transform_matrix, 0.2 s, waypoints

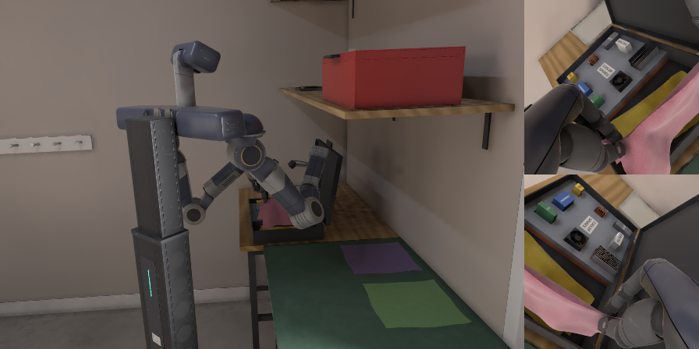R 557 -116 193, 0 0 -100, 69 73 0, 0, tips 15 37 125, 17 50 125, 6 45 64, -10 42 58, -21 41 52. L 428 20 193, 6 -11 -99, -89 -46 0, 0, tips 15 -37 125, 17 -51 126, 6 -45 64, -10 -43 57, -22 -42 52. Base. Camera -807 -1072 721, 72 65 -25, 66 -75 -4
right matrix: -0.727 0.686 0.003 0.557 0.686 0.727 0.001 -0.116 -0.002 0.003 -1.000 0.193; gripper: 0.000; thumb: 0.015 0.037 0.125; index: 0.017 0.050 0.125; middle: 0.006 0.045 0.064; ring: -0.010 0.042 0.058; little: -0.021 0.041 0.052
left matrix: 0.454 -0.889 0.056 0.428 -0.883 -0.457 -0.106 0.020 0.120 -0.002 -0.993 0.193; gripper: 0.000; thumb: 0.015 -0.037 0.125; index: 0.017 -0.051 0.126; middle: 0.006 -0.045 0.064; ring: -0.010 -0.043 0.057; little: -0.022 -0.042 0.052
base: 0.000 0.000 0.000

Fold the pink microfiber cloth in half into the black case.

right matrix: -0.697 0.717 0.002 0.539 0.717 0.697 0.001 -0.134 0.000 0.003 -1.000 0.205; thumb: 0.016 0.048 0.121; index: 0.019 0.040 0.121; ring: -0.011 0.043 0.057; little: -0.022 0.041 0.053
left matrix: 0.407 -0.912 0.049 0.416 -0.905 -0.410 -0.117 0.008 0.127 0.004 -0.992 0.206; thumb: 0.016 -0.047 0.122; index: 0.018 -0.042 0.123; middle: 0.006 -0.045 0.065; ring: -0.010 -0.042 0.056; little: -0.021 -0.042 0.051
